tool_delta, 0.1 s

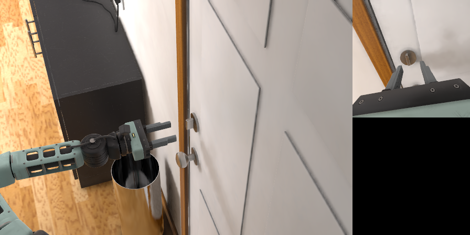R -45 1273 1063, 95 0 30, 30 0 -95, 45. Camera 2373, -2 75 66, 100 2 0

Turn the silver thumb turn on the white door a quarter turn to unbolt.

R500497509500500500495
